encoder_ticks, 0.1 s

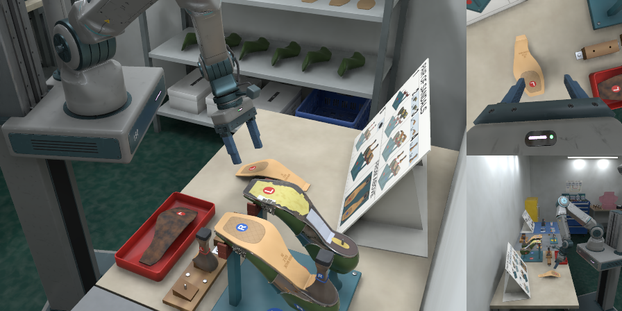R joints 36 50 47 143 -118 52 -42, 429 -18 94, 34 -24 -91, -46 -88 6, 81. Torso joints 592. Camera 567 -1048 793, -14 81 -56, 99 14 -3
2461,2612,2581,3679,706,2639,1566,81,592

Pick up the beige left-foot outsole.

2449,2608,2582,3663,680,2594,1494,81,592
